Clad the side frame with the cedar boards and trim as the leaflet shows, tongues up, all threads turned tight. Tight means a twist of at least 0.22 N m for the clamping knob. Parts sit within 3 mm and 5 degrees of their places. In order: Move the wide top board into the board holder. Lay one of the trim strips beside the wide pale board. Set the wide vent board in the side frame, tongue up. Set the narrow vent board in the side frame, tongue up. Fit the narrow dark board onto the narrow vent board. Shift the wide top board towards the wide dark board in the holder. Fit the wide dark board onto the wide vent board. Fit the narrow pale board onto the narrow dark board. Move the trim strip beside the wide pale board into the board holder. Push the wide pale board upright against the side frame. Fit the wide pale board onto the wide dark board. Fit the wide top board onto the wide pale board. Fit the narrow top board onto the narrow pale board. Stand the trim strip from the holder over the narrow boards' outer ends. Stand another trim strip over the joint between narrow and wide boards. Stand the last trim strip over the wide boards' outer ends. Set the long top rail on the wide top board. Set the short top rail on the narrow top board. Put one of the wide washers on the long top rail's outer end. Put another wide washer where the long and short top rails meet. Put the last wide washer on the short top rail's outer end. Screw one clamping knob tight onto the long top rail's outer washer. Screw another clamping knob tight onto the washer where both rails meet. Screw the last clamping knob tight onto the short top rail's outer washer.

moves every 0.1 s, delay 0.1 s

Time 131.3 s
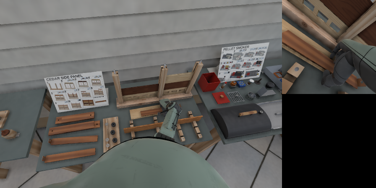C555 R544751386500600501482499598032t521520632i521592634m508552589r487548580e522654288 E510555

hold
hold
Rt501502497i501499497
R500500500500500501500t501505497i501495497
Rt501505497
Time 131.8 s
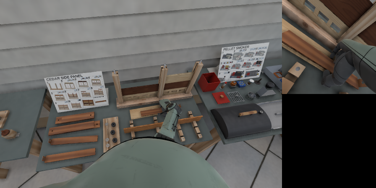C555 R544752386499600501482499598031t522522631i522591632m508552589r487548580e522654288 E510555

Ri500496499
Ri500496499
Rt500501500i501495500
Rt500503500i501495500
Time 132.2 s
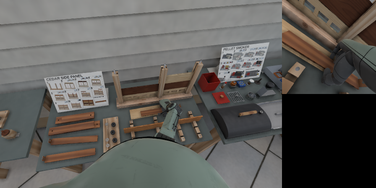C555 R544752386499600501482498598024t522526629i522586630m508552589r487548580e522654288 E510555

Rt500502500i500499500
R500501499500500499500t500505498i500496498m500500498r500500498
Rt500509497i501493496m500500496r500500496
Ri502491496
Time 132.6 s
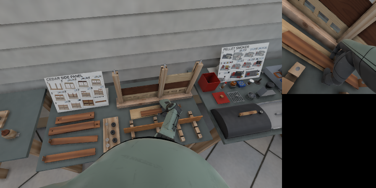C555 R544752386499600502482498598023t522526629i522585631m508552587r487548578e522654288 E510555

Rt501509498i502490497m500500496r500500496
Rm500500496r500500497
R500499500m500500496r500500497
R500497500t500509497m500500496r500501497
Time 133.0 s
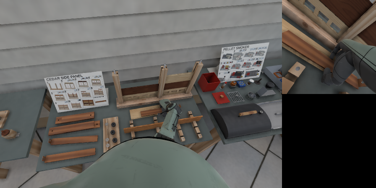C555 R544752386499600501482499598023t523526629i523585631m508552582r487548573e522654288 E510555

R500493500
R500487501t500510497m500500496r500501497
R500483501
R500482500m500501497r500501497
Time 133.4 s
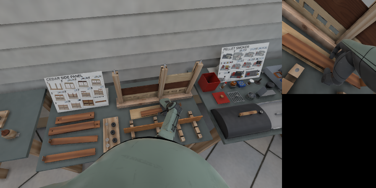C555 R544748386500600502482498598023t522526629i523585631m508552578r487549570e521655286 E510555

R499484499
R500490500
Rm500501499r499502499
hold
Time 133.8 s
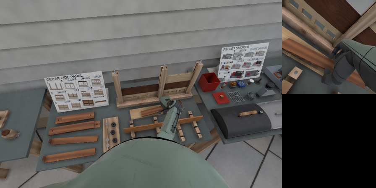C555 R544742386500600501482498598024t522526629i523585631m508553576r487550568e520657283 E510555

hold
R500507500
R500514500
R500517500
R500516501
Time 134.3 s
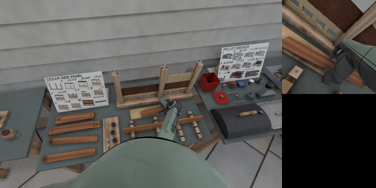C555 R544746386499600501482499598024t522526629i523585631m508554576r486552567e521656285 E510555

R500513500
R500509499
hold
R500501500
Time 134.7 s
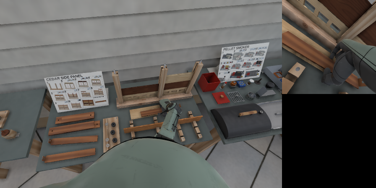C555 R544751386499600501482499598024t522526629i523585631m508554576r486552567e522654288 E510555

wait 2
Rt500505498i500495498
R500500500t500501500i500499500
Rt500499500i500501500
hold
Rt500498500i500502500
Rt500497500i500504500m500499504r500498503
Rt499495504i499506503m500498508r501497507
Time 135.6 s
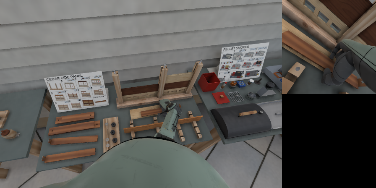C555 R544752386500600501482498598026t522525629i523586631m508554576r486552567e522654288 E510555

Rt499496503m500498509r501497508
Rm500500508r501498507
Ri499500500m500500506r500500505
R500499500r500500504
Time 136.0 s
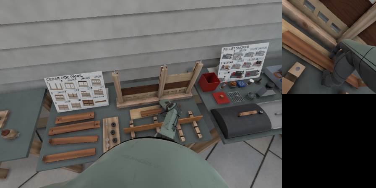C555 R544752386500600501482498598032t521520632i522592634m508552585r487548576e522654288 E510555

R500498500m500500502
hold
R500499500
hold
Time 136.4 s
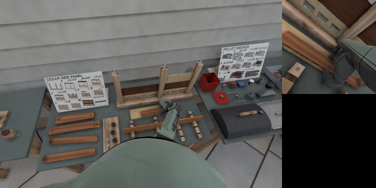C555 R544751386500600501482498598033t521520632i521592634m508552589r487548580e522654287 E510555

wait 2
R497500499
R495501499
R495502499501499500500
R497502499
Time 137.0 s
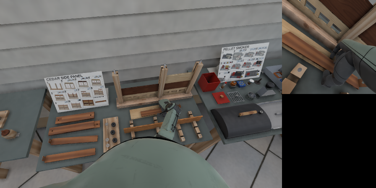C555 R542751386500600502481498598033t521520632i521592634m508552589r487548580e521655287 E510555

R498502499
hold
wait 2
Rt501504497i501497497
R500500500499500501500t501505497i501495497
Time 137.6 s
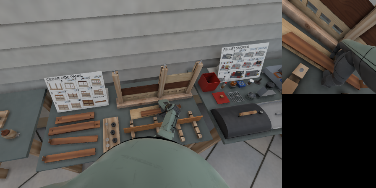C555 R542752386500600502481498598032t521520632i521592633m508552589r487548580e521655286 E510555

hold
R500500500500500500500t500503499i500497500
Ri500495500
R500499500i501495500
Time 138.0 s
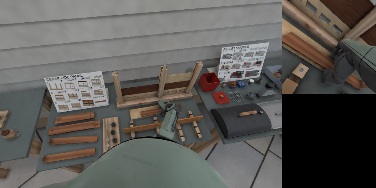C555 R541752385499600502481498598025t522525629i522587631m508552589r487548580e521655287 E510555

Rt500500499i500499499
R500501500t501504499i501497499m500500499r500500499
Rt501506498i501497498m500500497r500500497
R500500500500500499500i501495499m500500496r500500496
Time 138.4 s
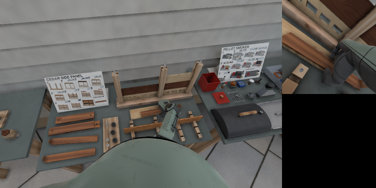C555 R542752386499600502481498598024t522526629i523585631m508552588r487548578e521655287 E510555

Rt500506498i500494498m500500496
Rt500507498i500493498m500500496r500500497
Ri501492497m500500496r500500497
R500498500
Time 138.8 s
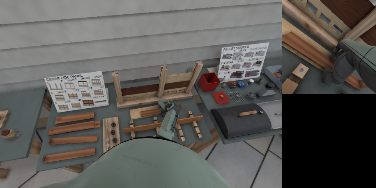C555 R542752386500600502481498598023t522526629i522585631m508552583r487548575e521655287 E510555

R500494500t500509498i501491497m500500496r500501497
R500489500
R500485500t501510497i502490497m500500497r500501497
R500487500m500501497r500501497
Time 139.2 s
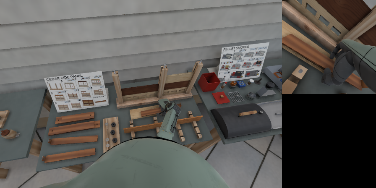C555 R541749385500600502481498598023t522526629i522585631m508552579r487549571e520656285 E510555

R500493500
hold
Rm500501499r499502499
hold
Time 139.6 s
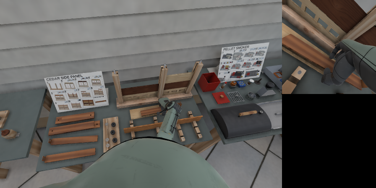C555 R541746385500600502481498598024t522526629i523585631m508554576r487550569e519657283 E510555

R501494500
R503482499
R506469499
R508458499
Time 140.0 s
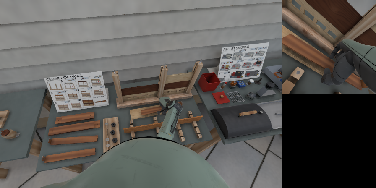C555 R542741385500600502481498598024t522526629i523585631m508554576r486552568e519658282 E510555

R510452498
R512450495
R516454489500501501500
R522462479
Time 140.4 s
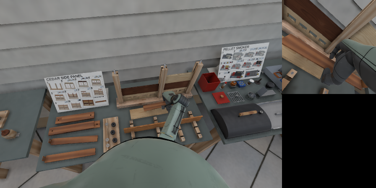C555 R548718382500600503481497598024t522526629i523585631m508554576r486552568e519660276 E510555

R527474470
R530485464499500500500
R531494460
R531499459
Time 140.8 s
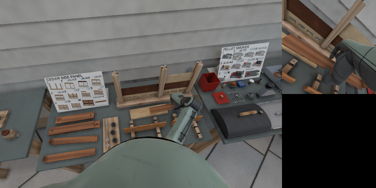C555 R561710367500600503482497598024t522526629i523585631m508554576r486552568e520662269 E510555

R531501458
R531500458
R531503459499501500500
R531509460
